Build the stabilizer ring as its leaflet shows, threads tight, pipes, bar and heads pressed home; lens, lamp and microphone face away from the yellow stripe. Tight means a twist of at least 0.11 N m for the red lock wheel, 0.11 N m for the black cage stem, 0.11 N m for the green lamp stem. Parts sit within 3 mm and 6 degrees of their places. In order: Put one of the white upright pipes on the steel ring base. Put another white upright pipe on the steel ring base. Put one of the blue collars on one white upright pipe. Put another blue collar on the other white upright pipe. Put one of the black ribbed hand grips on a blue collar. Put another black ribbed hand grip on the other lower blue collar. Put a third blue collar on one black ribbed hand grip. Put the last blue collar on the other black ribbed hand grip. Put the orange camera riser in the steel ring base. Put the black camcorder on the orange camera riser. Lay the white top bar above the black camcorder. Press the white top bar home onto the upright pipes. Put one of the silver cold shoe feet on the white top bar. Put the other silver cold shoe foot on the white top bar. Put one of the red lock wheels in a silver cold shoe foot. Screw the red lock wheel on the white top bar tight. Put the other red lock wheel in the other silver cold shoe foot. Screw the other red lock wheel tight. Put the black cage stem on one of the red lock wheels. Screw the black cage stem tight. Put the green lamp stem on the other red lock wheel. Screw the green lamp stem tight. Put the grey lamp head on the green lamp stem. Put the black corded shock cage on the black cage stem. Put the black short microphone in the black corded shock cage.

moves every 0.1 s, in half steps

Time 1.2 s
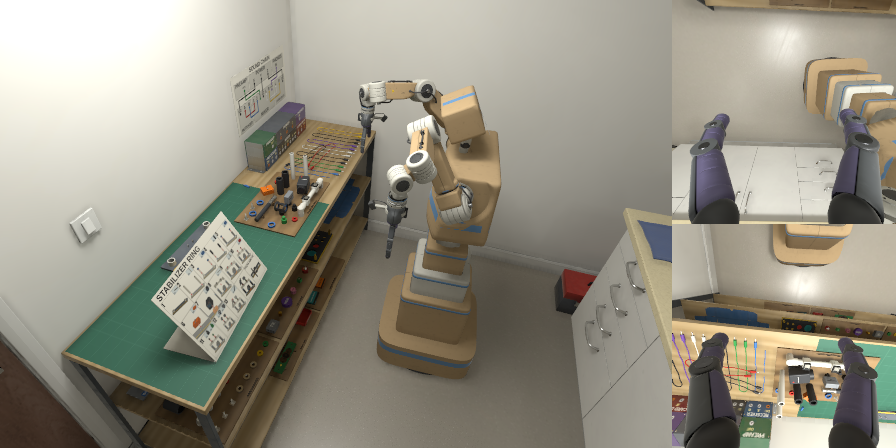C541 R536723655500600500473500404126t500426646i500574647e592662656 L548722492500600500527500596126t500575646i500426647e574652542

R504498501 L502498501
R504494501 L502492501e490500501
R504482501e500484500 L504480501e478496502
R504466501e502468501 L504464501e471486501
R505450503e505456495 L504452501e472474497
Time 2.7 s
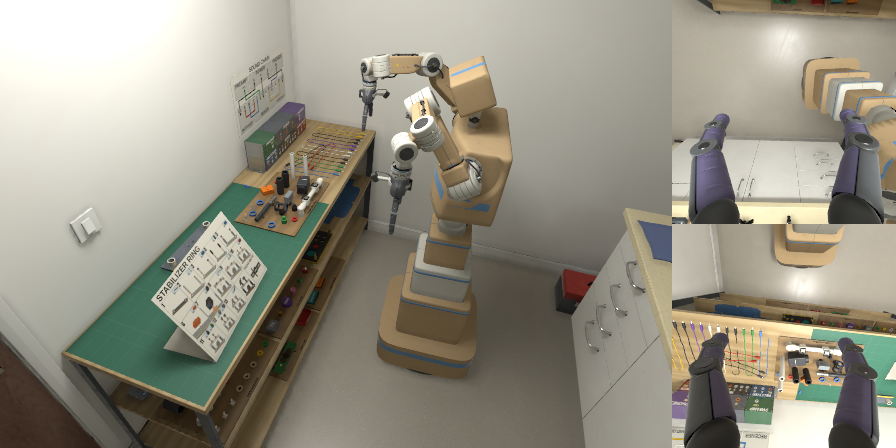C541 R536696655500600500473500404126t500426646i500574647e595635655 L548696492500600500527500596126t500575646i500426647e569629542

hold
hold
hold
hold
hold
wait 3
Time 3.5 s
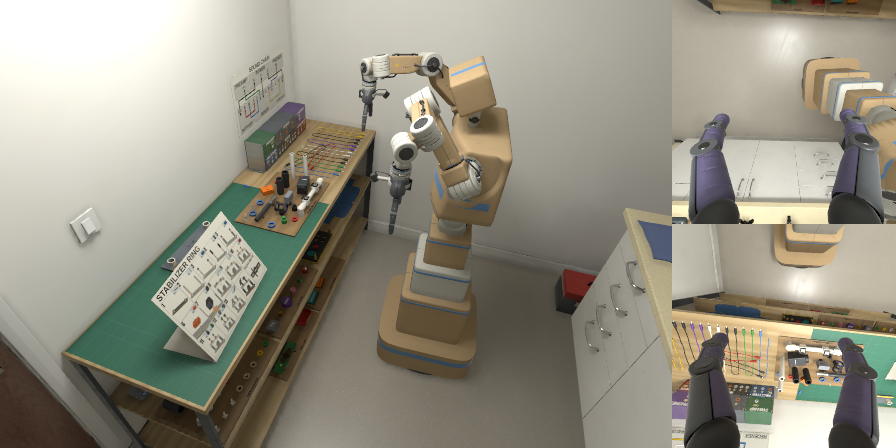C541 R536696655500600500473500404126t500426646i500574647e595635655 L548696492500600500527500596126t500575646i500426647e569629542

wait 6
R507502504498500499500
R508508508495502497500
R511516512491504496500
R515522517488504493500
R518528522483506492500
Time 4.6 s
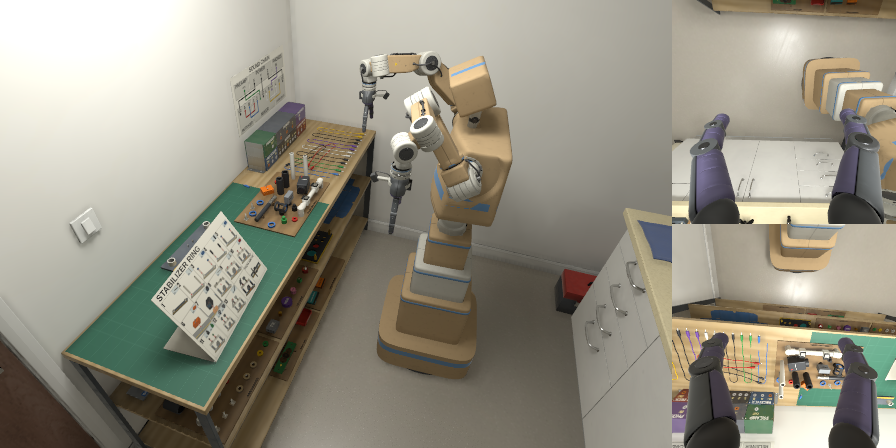C541 R538700657503600495471496404126t500426646i500574647e594636660 L548696492500600500527500596126t500575646i500426647e569629542

R521534524479506491500
R525540526477508490500
R530544529474510486500
R535546530471512485500
R539550531470512487500
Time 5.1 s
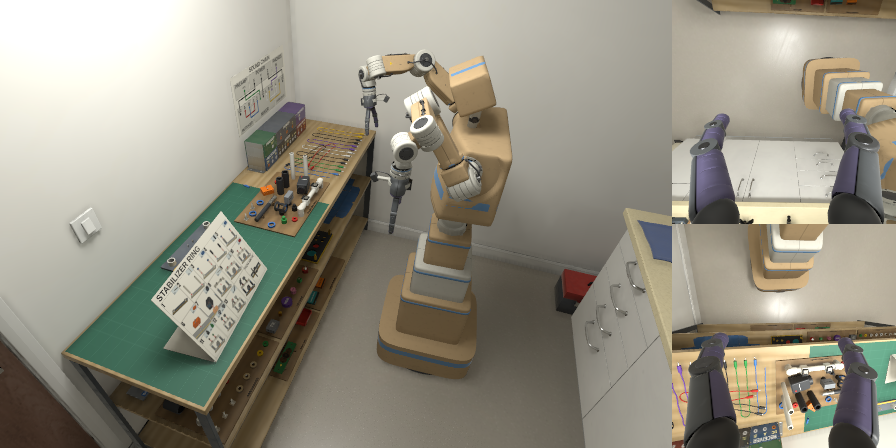C541 R544710663513595473462479410126t500426646i500574647e593643679 L548696492500600500527500596126t500575646i500426647e569629542

R544552534468514488500
R551554536465516486500
R553552538466516488500
R558552539466518490500
R561548538466522490500
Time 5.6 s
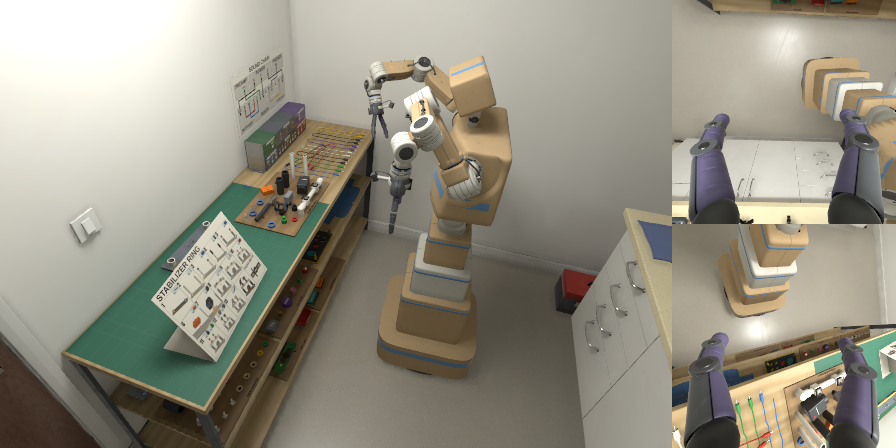C541 R554723671516583447449461423126t500426646i500574647e601658705 L548696492500600500527500596126t500575646i500426647e569629542

R566546541469524492500
R572544545471526493500e583582580
R576540546474530496500e598582567
R583540551478532495500e610576558
R588536552484534496500e620562539
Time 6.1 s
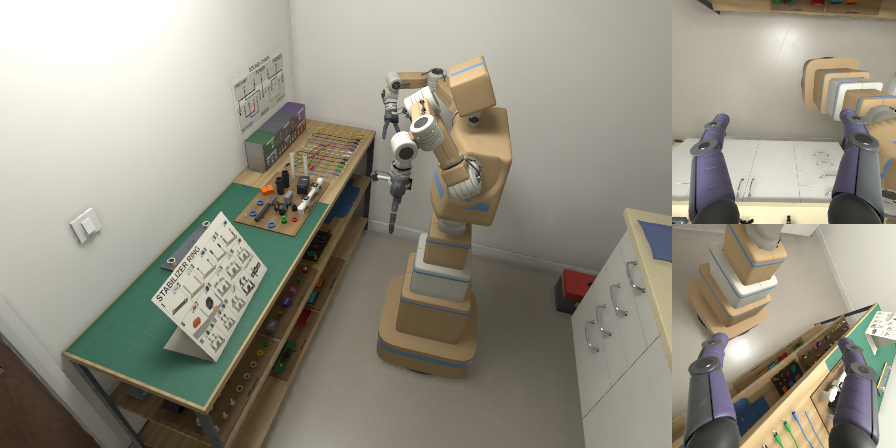C541 R572734682505566425431448450126t500426646i500574647e626678725 L548696492500600500527500596126t500575646i500426647e569629542

R592532552489536497500e628554524
R596528551495536497500e631544511
R605526553498538494500
R606520549504536493500
R612514547510538491500e632504468
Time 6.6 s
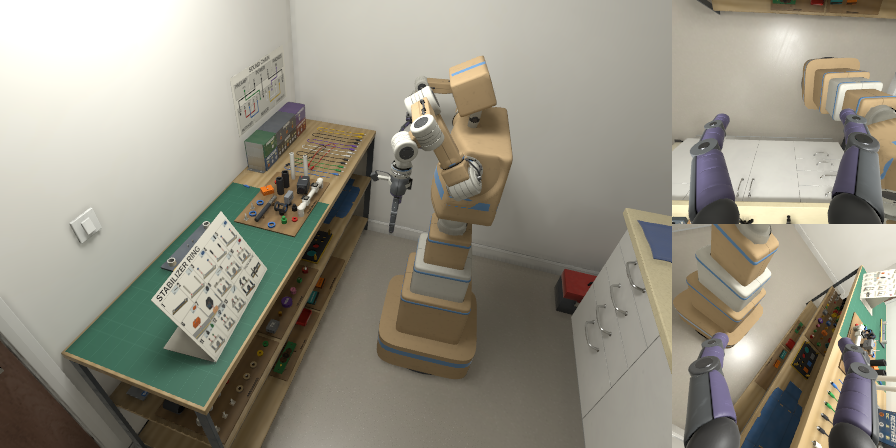C541 R596743697481561423417448479126t500426646i500574647e662688727 L548696492500600500527500596126t500575646i500426647e569629542

R611508544514536490500e621488456
R616502540517534487500e613478448
R615496536521532484500e598470441
R614492532524532481500e586460434
R617494538529530476500e576448433
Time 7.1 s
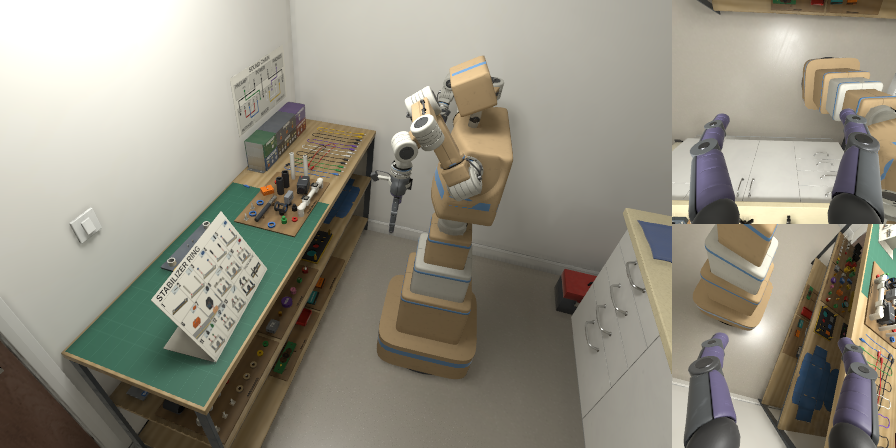C541 R625745708466574442409458500126t500426646i500574647e691682712 L549696492500600500527500596126t500575646i500426647e569629542

R619492545536528470500e558442435
R621486553538526465500e545432436
R618478550538522465500e533430438
R606470543537518466500e522436443
R594462535533516469500e515442446
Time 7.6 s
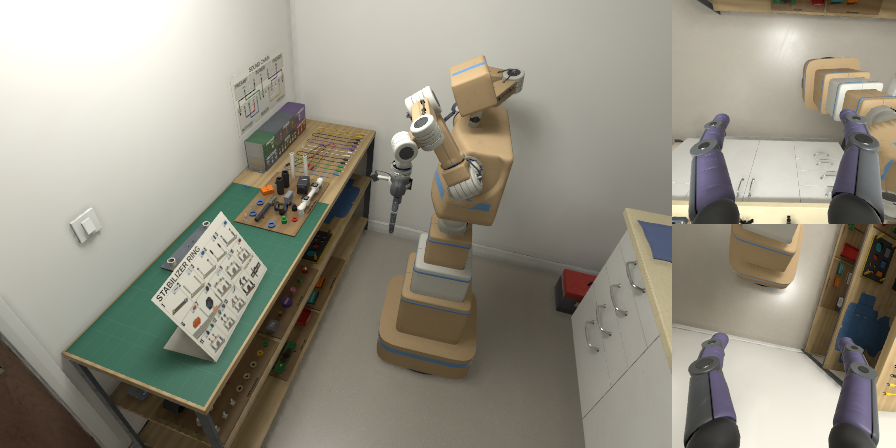C541 R655742722479595475403482513126t500426646i500574647e703666696 L548696492500600500527500596126t500575646i500426647e569629542

R578460529528512474500e505450457
R564462523523508477500e501456465
R548468517518506481500
R534476510513504486500
R519484503508502492500
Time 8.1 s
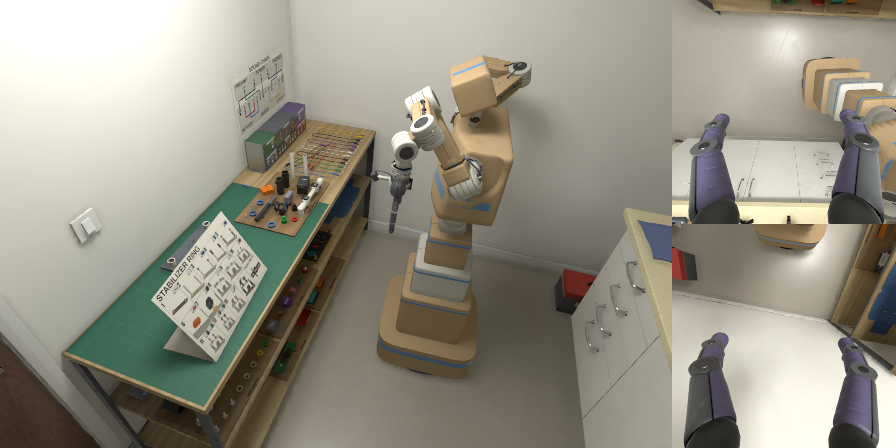C541 R673733729498600498402498519126t500426646i500574647e704656687 L549696492500600500527500596126t500575646i500426647e569629542

hold
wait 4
R501496498
hold
R501496496
R501496496
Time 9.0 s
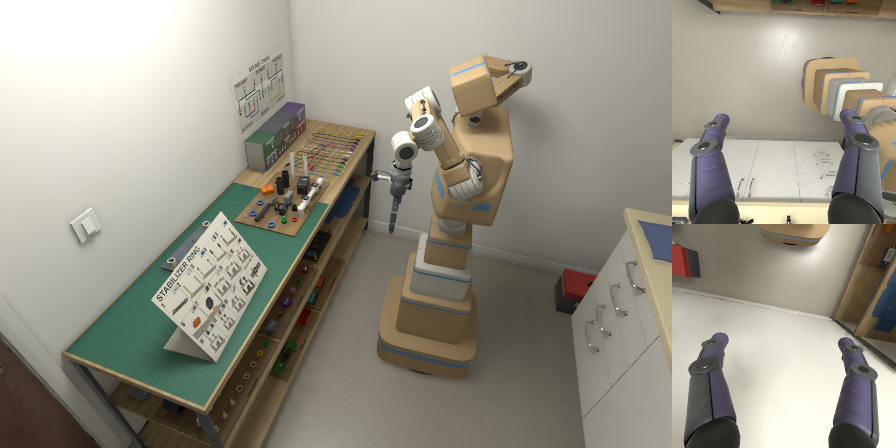C541 R674732729500600500402500520126t500426646i500574647e704655686 L549696492500600500527500596126t500575646i500426647e569629542

hold
hold
B501501502
B505502509
B509505519
B514508528
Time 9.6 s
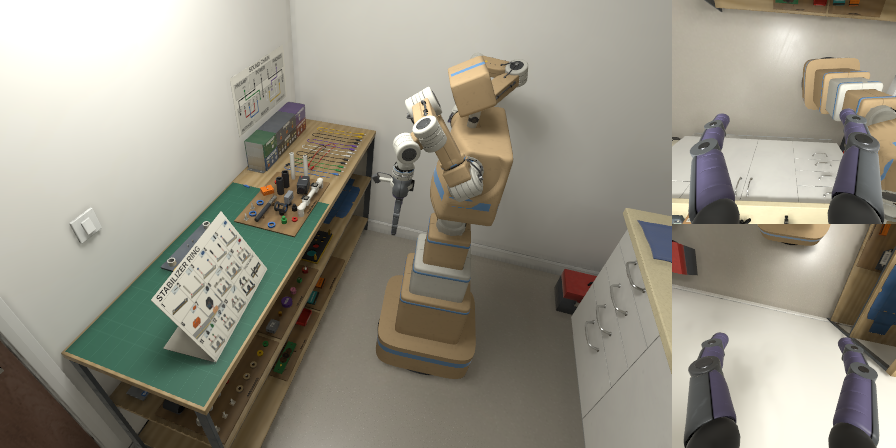C541 R667732730500600500401500516126t500426646i500574647e699655688 L550696489500600500523500597126t500575646i500426647e568629540

B519510537
B523512546
B527515554
B531518563
B534520569
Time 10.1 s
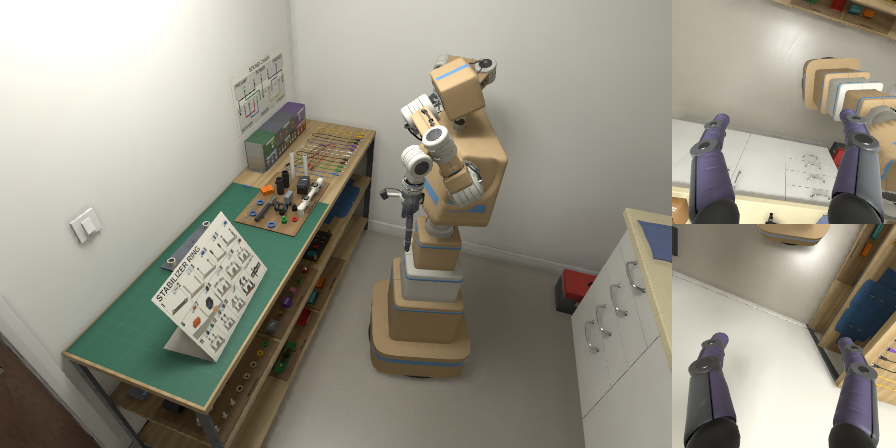C541 R630732730500600500400500500126t500426646i500574647e667655694 L554696473500600500507500600126t500575646i500426647e563629525

B536521573
B538523577
B541525583
B541525584
B542525586
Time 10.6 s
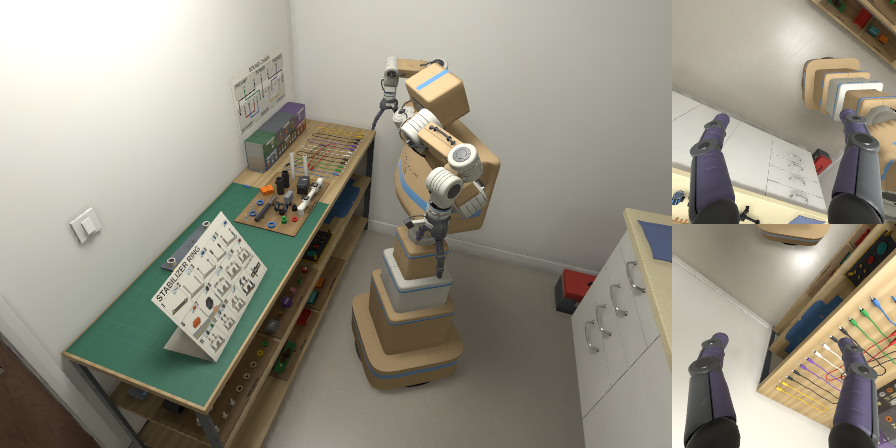C541 R561732713500600500405500469126t500426646i500574647e614655691 L568696445500600500476500597126t500575646i500426647e562629501

B542525585
B542525585
B540524582
B539523580
B538523577
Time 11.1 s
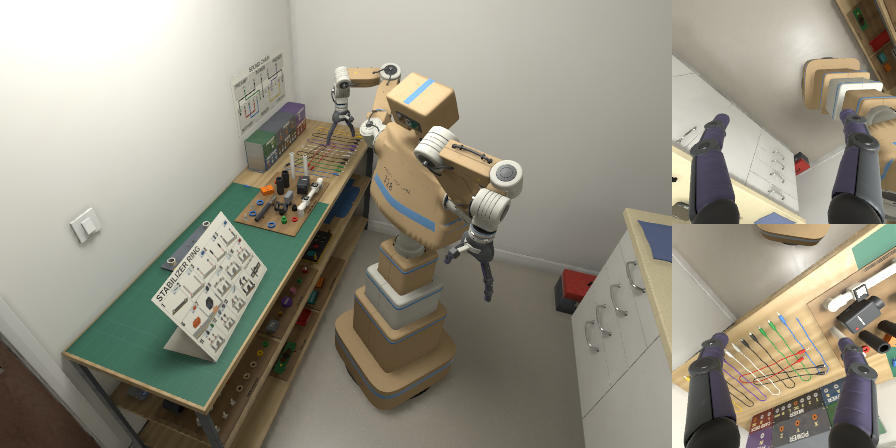C541 R504732678500600500418500442126t500426646i500574647e560655673 L590696424500600500448500586126t500575646i500426647e567629475

B535521570
B532518564
B528516557
B525515551
B521512542
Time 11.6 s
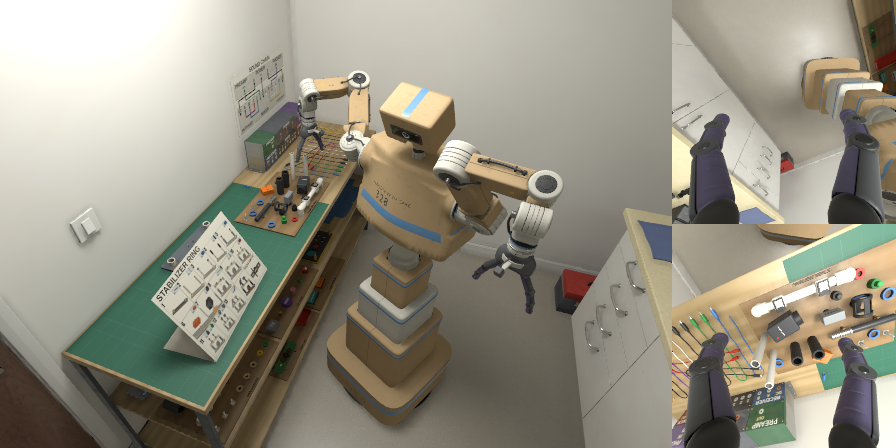C541 R473732647500600500431500427126t500426646i500574647e525655649 L607696414500600500433500574126t500575646i500426647e576629458

B516509532
B512506523
B507504514
hold
hold
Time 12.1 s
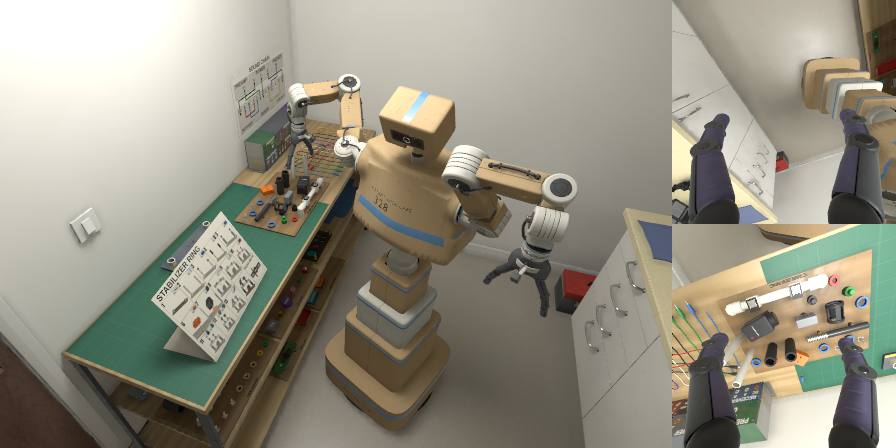C541 R463732633500600500437500422126t500426646i500574647e515655639 L614696411500600500427500569126t500575646i500426647e580629453

hold
hold
hold
hold
hold
hold
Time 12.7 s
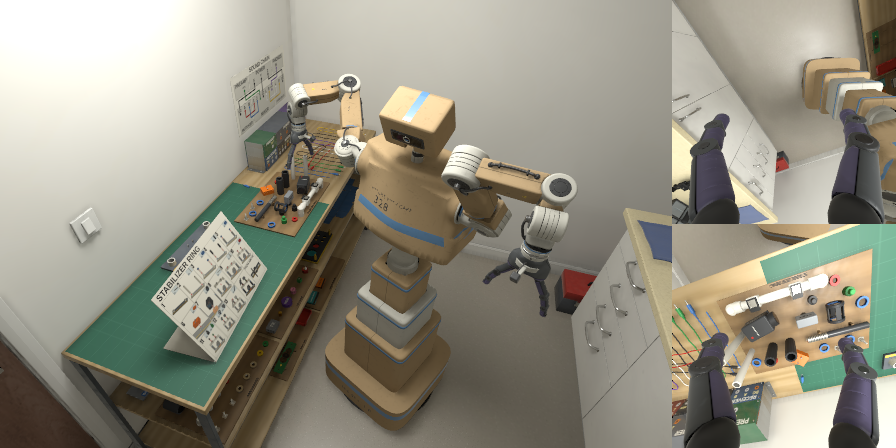C541 R463732633500600500437500423126t500426646i500574647e515655639 L614696411500600500428500569126t500575646i500426647e580629453

R501498510500484500500t500509500i500491500
R495500522500466500500t500512500i500488500
R490504540500438500500t500511500i500489500e490484492
R486508555501416502500t500508499i500490499e483470484
R484508564501402502500t500506500i500489500e477468481
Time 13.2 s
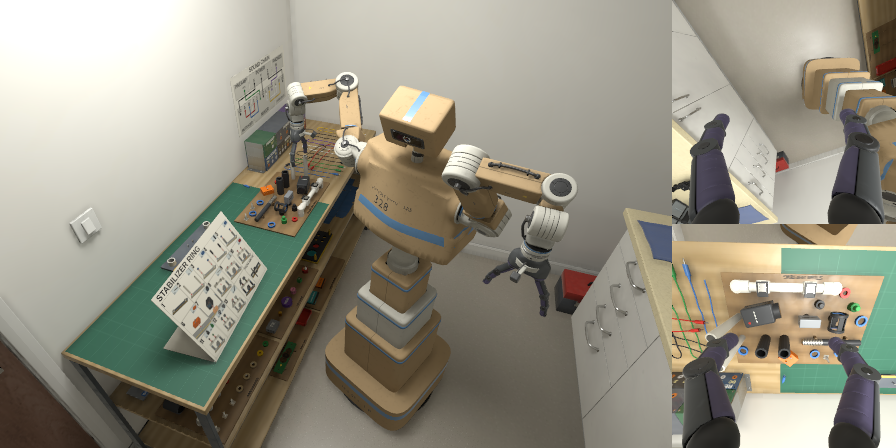C541 R461734641501600500472500404105t500439646i500560647e513652638 L614696411500600500427500569126t500575646i500426647e580629453

R482506567501398502500t500506500i500489500e471478485
R482508567501396502500t500506500i500488500
R481508569501394502500t500507500i500489497
R482508567503396503500t500507500i500489493
R482508567503398503500t500508500i500487487
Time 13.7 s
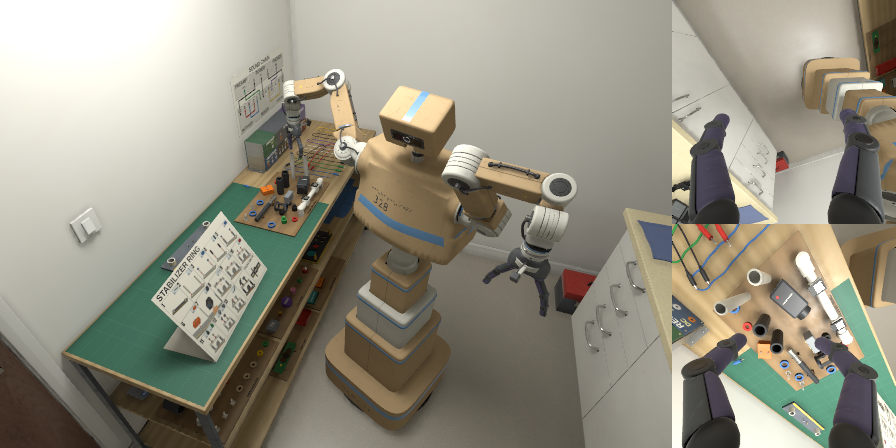C541 R455736658500600499559499419077t500449646i500543644e503649634 L614696411500600500428500569126t500575646i500426647e580629453

R482508567502398501500t500508498i500488486
R481508569501396502500t500508495i500489490
R482508567501398502500t500508492i500497495
R482512565502398501500t500509489i500497499
R487530553502416501500t500512489i500497500
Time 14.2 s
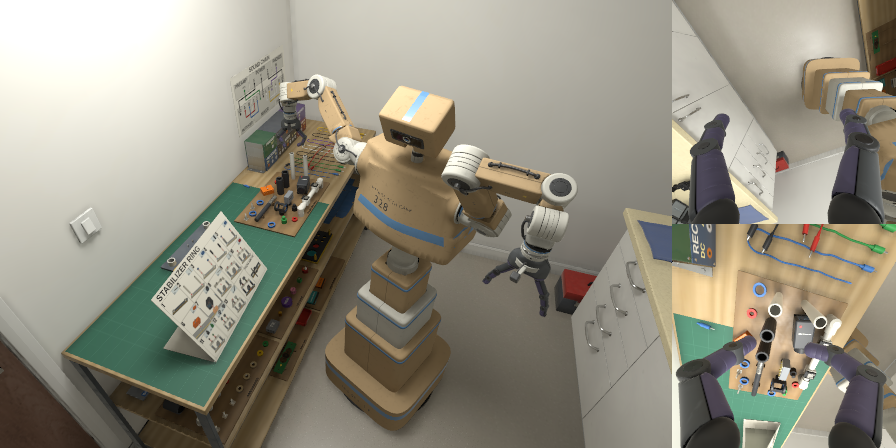C541 R450739675501600499600499497051t500462638i500530631e487652631 L614696411500600500427500569126t500575646i500426647e580629453

R491546537501440502500t500510492
R497546519501468502500t500508496
R500534506t500501503i500492497
R502518499502498501500t500494503i500499500
Rt500500499
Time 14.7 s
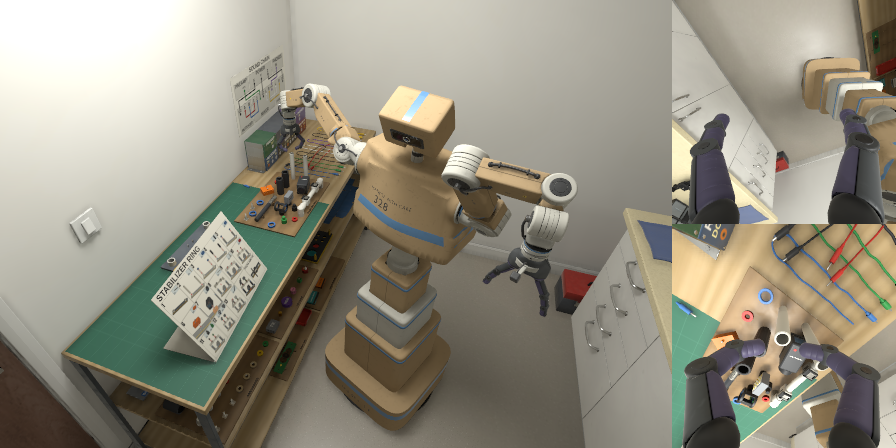C541 R448749681501600499597500525036t500471633i500524630e483660634 L614696411500600500427500569126t500575646i500426647e580629452

R502496499501500502500t500510494i500494498
Rt500519490i500482491
Rt500501499i500502500
R504498499i500508503
hold
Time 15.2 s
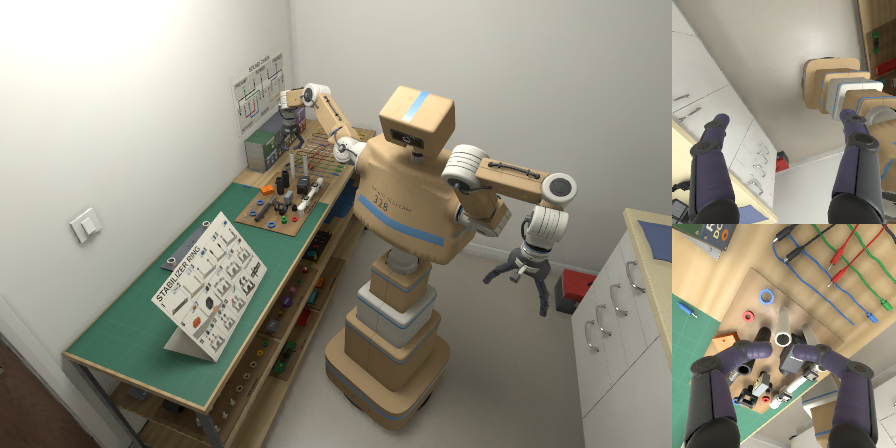C541 R448749681500600500597500525026t500477629i500520628e484660634 L614696411500600500427500569126t500575646i500426647e580629452

hold
R502510499
R504526501
R504536501
R502534499
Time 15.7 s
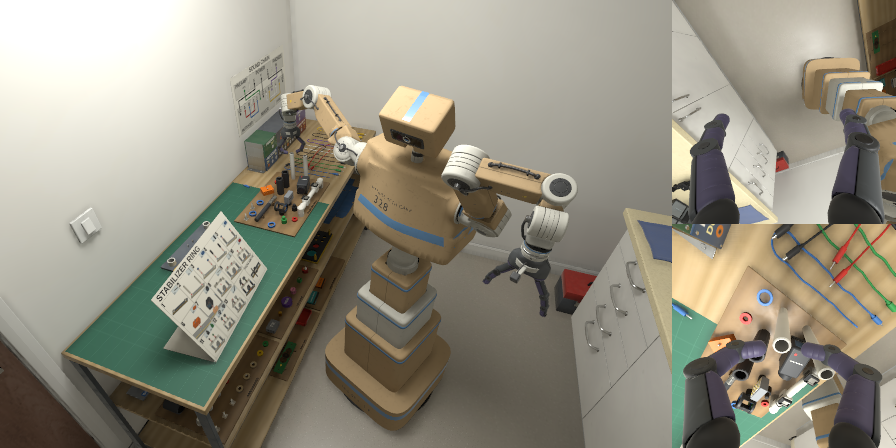C541 R449753681500600500597500525036t500473630i500526631e483663635 L614696411500600500427500569126t500575646i500426647e580629453

R502526499
R502516499
R504508499
hold
hold
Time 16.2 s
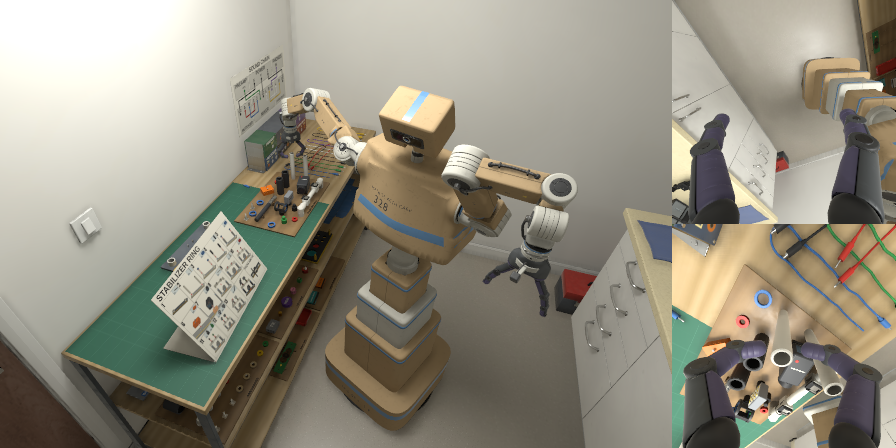C541 R449759680500600500597500525036t500473630i500526631e483666636 L614696411500600500427500569126t500575646i500426647e580629452

Rt500506500i500495500
hold
Ri500495500
Rt500503500i500495500
Ri500495500
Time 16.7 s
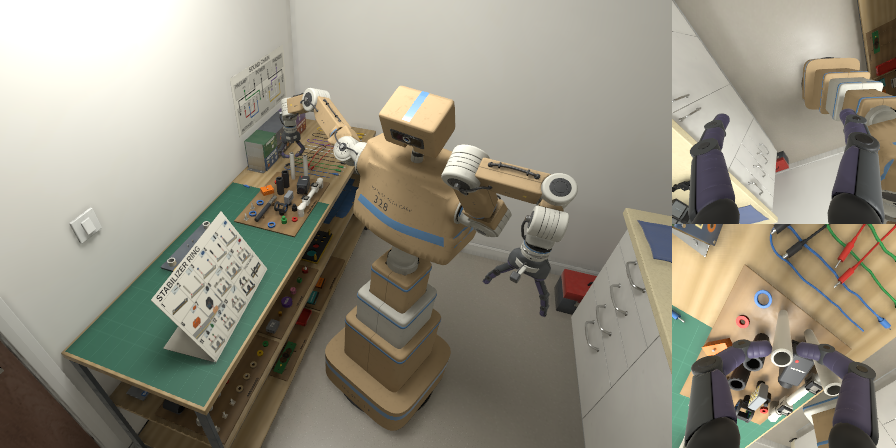C541 R449759680500600500597500525024t500479630i500520631e483666636 L614696411500600500427500569126t500575646i500426647e580629452

Ri500495500
Rt500503500i500495500
Rt500503500i500495500
Rt500499500i500499500
Rt500503497i500492495
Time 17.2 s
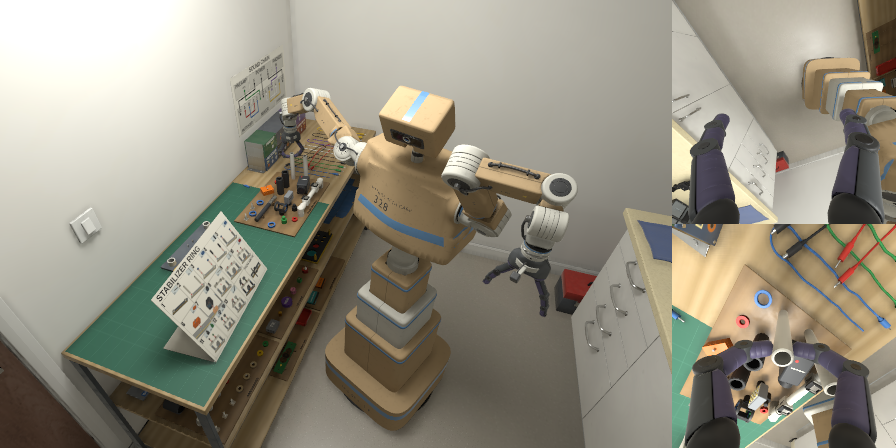C541 R449759680500600500597500525019t500480630i500516631e483666636 L614696411500600500427500569126t500575646i500426647e580629452

Rt500509494i500485490
Rt500514492i500480487
Ri500482489
Rt500514493i500480489
hold
Rt500513493
Ri500480488
R502494499
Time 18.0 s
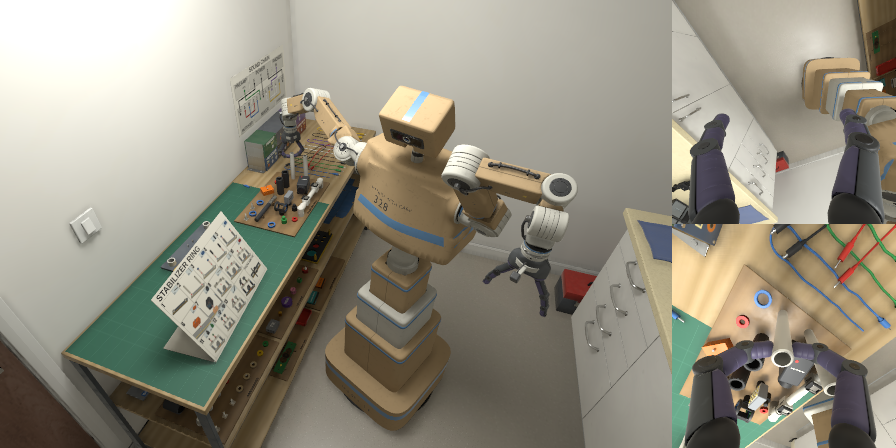C541 R449759680500600500597500525015t500482629i500514630e483666636 L614696411500600500427500569126t500575646i500426647e580629452

R502484499
R504468501
R506440498500502500500
R507414496500506500500
R515392488500514500500
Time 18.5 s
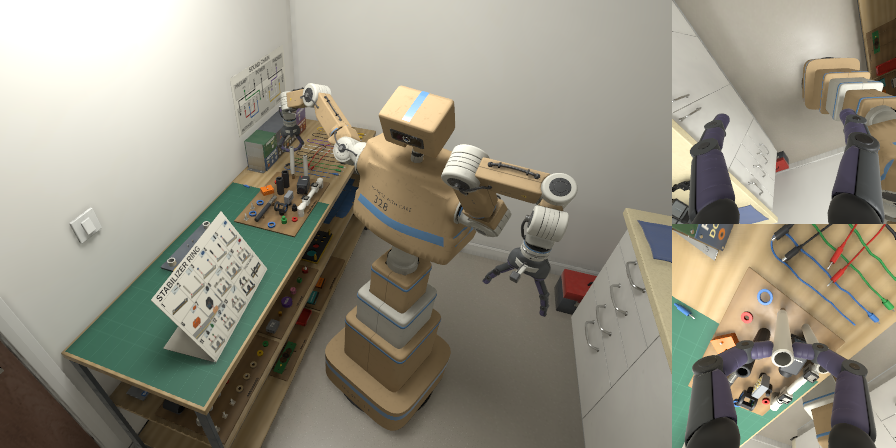C541 R449748680500600500597500523015t500482629i500514630e484658633 L614696411500600500427500569126t500575646i500426647e580629452

R522384482498522501500
R526378479498528501500
R526380479498530501500
R522396480498526501500
R518414483498520501500
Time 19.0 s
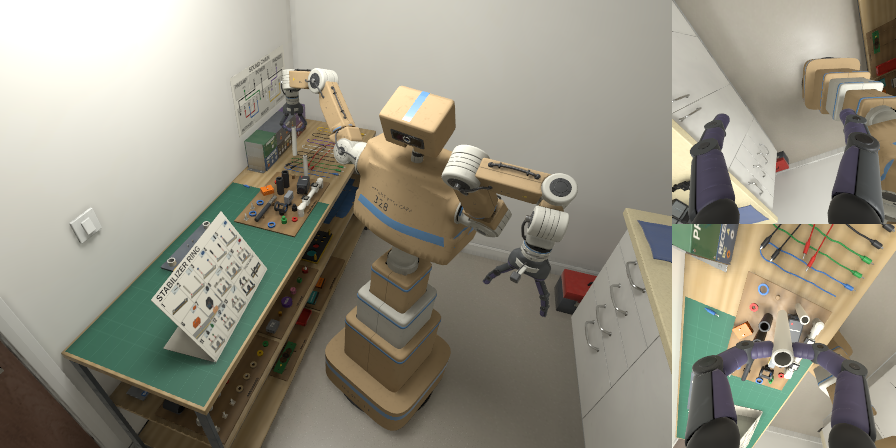C541 R454721676499600501600501503015t500482629i500514630e491641625 L614696411500600500427500569126t500575646i500426647e580629453

R515436488498514499500
R511460493498510499500
R508480498
hold
hold
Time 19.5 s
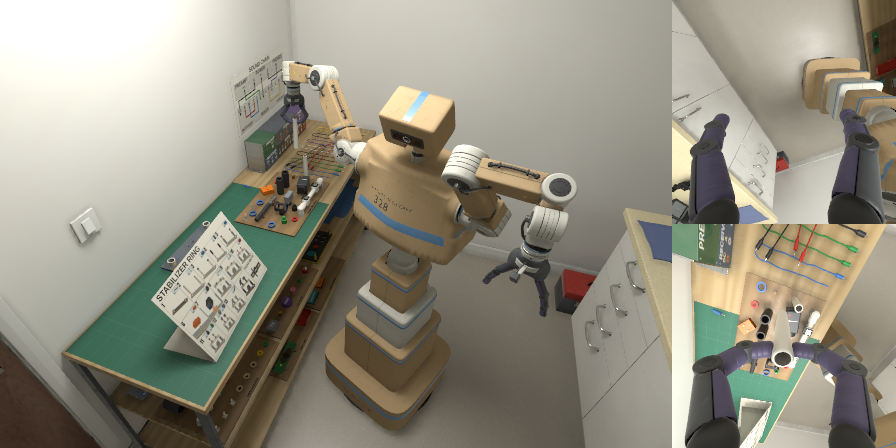C541 R456710674500600500600500494015t500482629i500514630e491638621 L614696411500600500427500569126t500575646i500426647e580629453

hold
B502500503
B507498512
B514495525
B522493539
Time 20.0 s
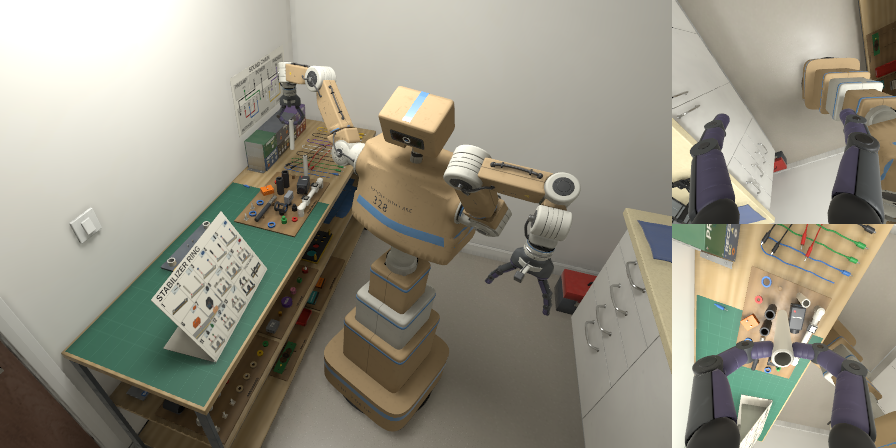C541 R449710669500600499600500497015t500482629i500514630e485638617 L616696412500600500425500566126t500575646i500426647e580629452

B529492550
B536490562
R500494494 B541489570
B544489575
B547488580
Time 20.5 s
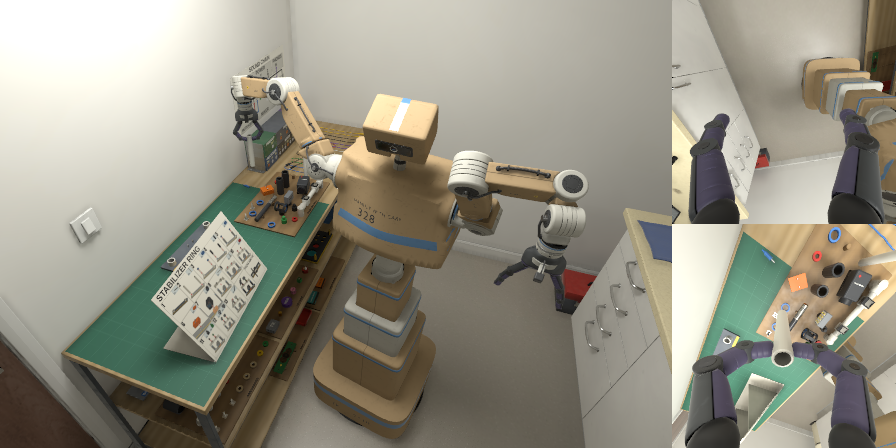C541 R405710628500600500598500519015t500482629i500514630e452638585 L625696414500600500412500548126t500575646i500426647e581629445

B546488580
B546488579
B542489572
B540490568
B533491557
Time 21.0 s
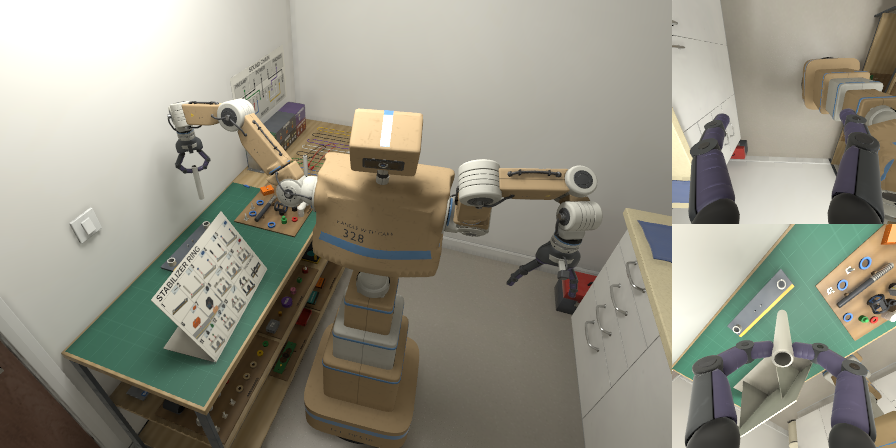C541 R369710571500600500590500543015t500482629i500514630e423637538 L634696418500600500403500525126t500575646i500426647e585629437

B527492546
B519494533
B511497520
hold
hold
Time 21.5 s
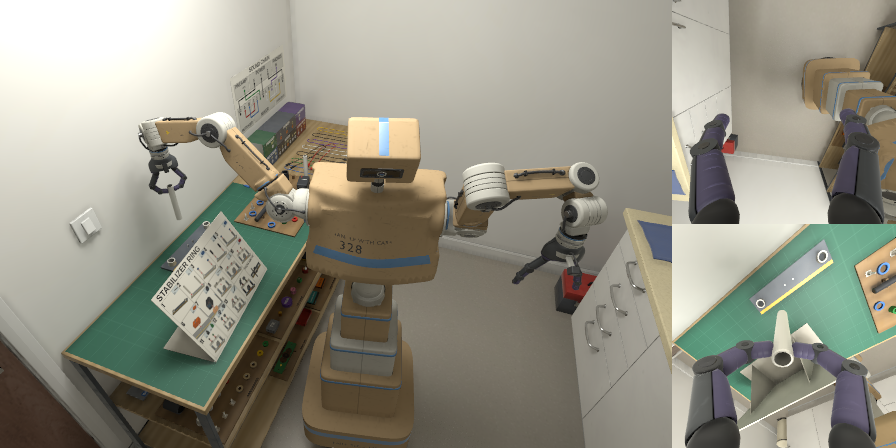C541 R356710540500600500584500554015t500482629i500514630e415638518 L638696421500600500401500513126t500575646i500426647e586629435

hold
hold
hold
hold
hold
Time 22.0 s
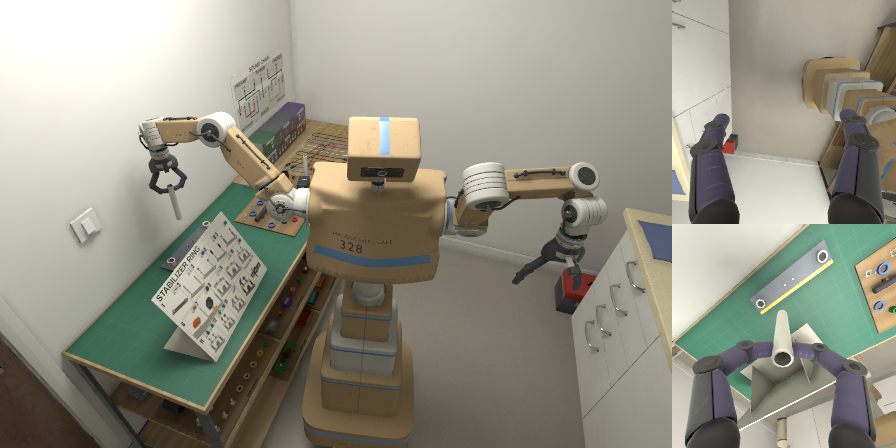C541 R356710540500600500584500554015t500482629i500514630e415638518 L638696421500600500401500513126t500575646i500426647e586629435

hold
R495514495500504500500
R486536487500510500500
R473568476500518500500
R461592469500524500500
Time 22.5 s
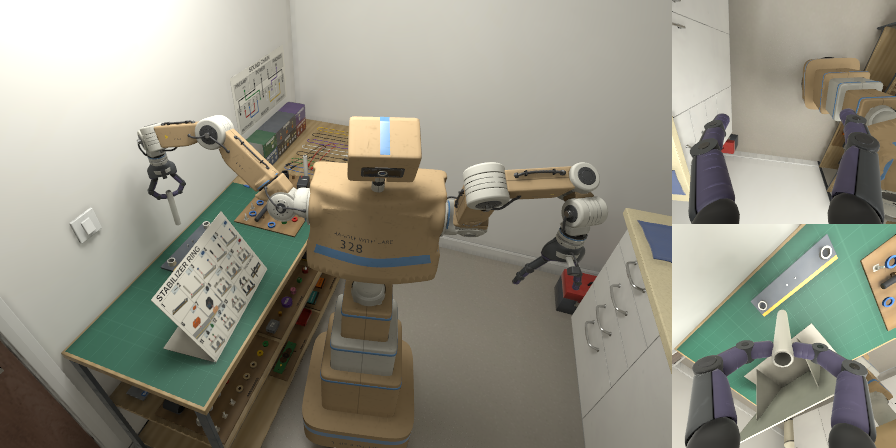C541 R354715538500600500587500550015t500482629i500514630e412641519 L638696422500600500401500513126t500575646i500426647e586629435

R454606460499528498500
R454606460500528500500
R462596464502526499500
R468584471500522500500
R481558484501512502500
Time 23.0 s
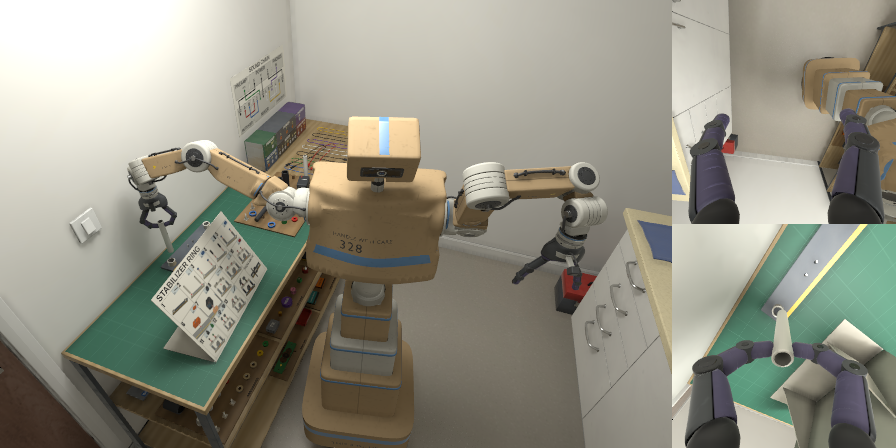C541 R342742528503600500596498528015t500482629i500514630e398661516 L638696421500600500401500513126t500575646i500426647e586629435

R495536495
R502516499501502502500
R502502501
hold
hold
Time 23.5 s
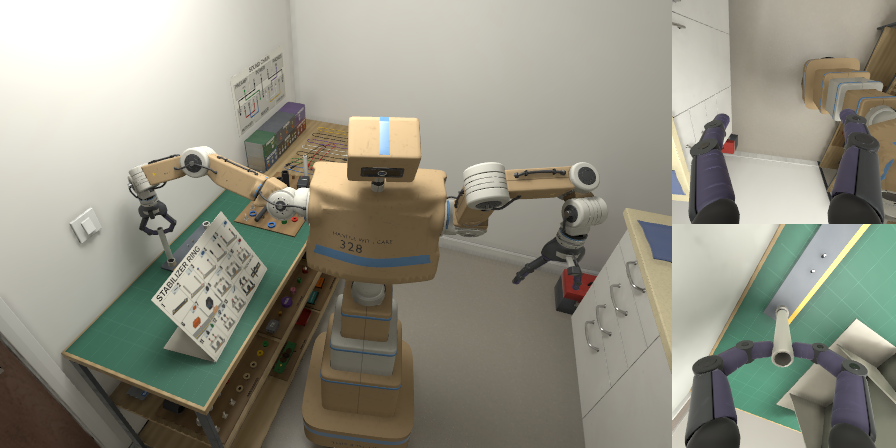C541 R340749527502600500597498524015t500482629i500514630e397664516 L639696422500600500401500513126t500575646i500426647e586629435

hold
hold
R504506499
R504514499
R504516499
R502512501
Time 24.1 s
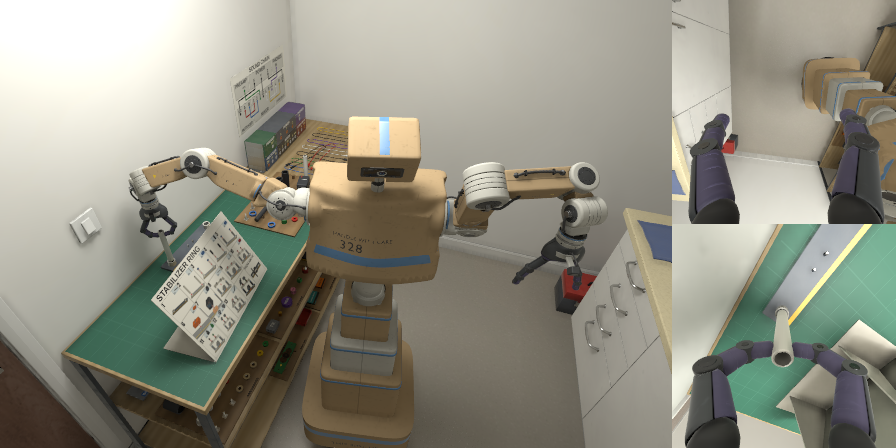C541 R341752526502600500597498525015t500482629i500514630e397665516 L638696421500600500401500513126t500575646i500426647e586629435

R502514501
R502516501
R502518501
R502518501
R502516501
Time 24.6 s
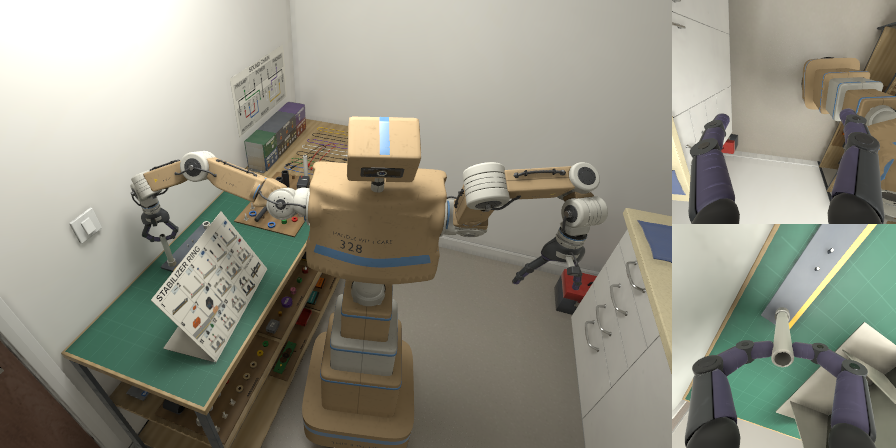C541 R340758526502600500597498524015t500483629i500514630e396668517 L638696421500600500401500513126t500575646i500426647e586629435

R502514501
R502514501
R502518499
R502518499
R502514499
R502506501
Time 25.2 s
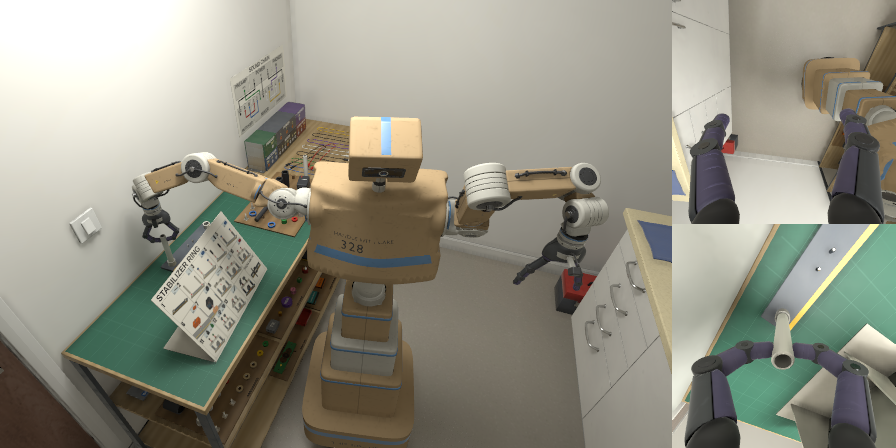C541 R341759526501600500597499524015t500483628i500515629e395670517 L639696421500600500401500513126t500575646i500426647e586629435

R502498501
R502492501
R502488501
R502488501
Ri500479487
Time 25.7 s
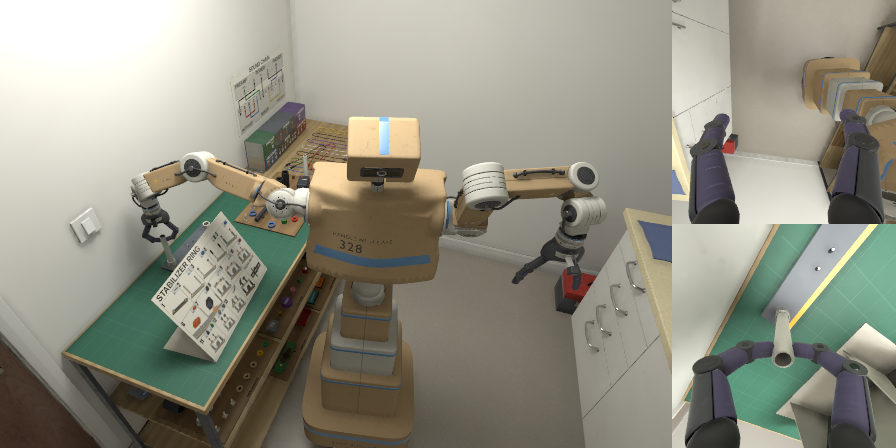C541 R340758526502600500597498525015t500483629i500515630e396669517 L638696422500600500401500513126t500575646i500426647e586629435

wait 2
Rt500510494i500484490
Rt500503498i500494497
Rt500499500i500501500
Rt500497500i500503500
Rt500495500i500505500
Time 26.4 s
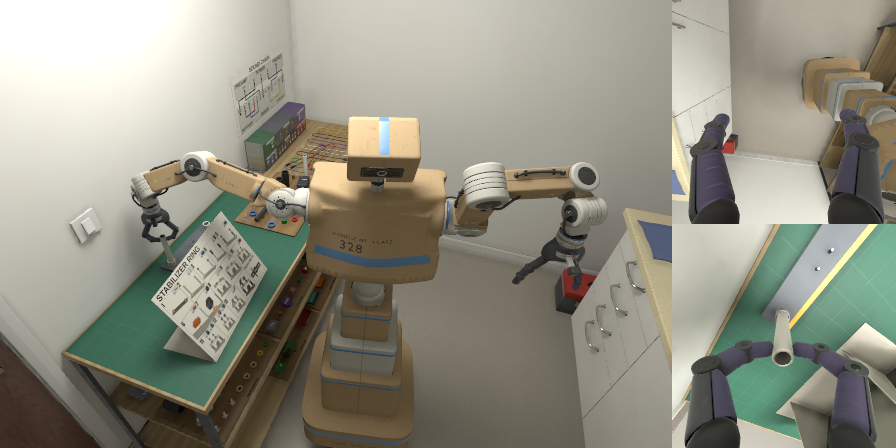C541 R340757526502600500597499524019t500481630i500516631e396668517 L638696421500600500401500513126t500575646i500426647e587629435

Rt500489501i500512499
Rt500492501i500510500
Rt500496500i500507500
Ri500502500
Rt500501500
R503494503t500501500
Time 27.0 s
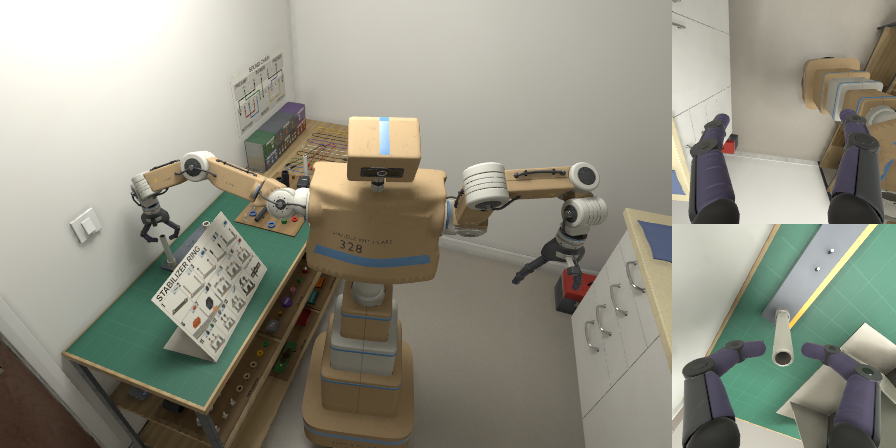C541 R340757526502600500597498524037t500473630i500526631e396668517 L638696421500600500401500513126t500575646i500426647e586629435

R503480505
R505464511
R511450526500504500500
R516444539501506502500
R516454537
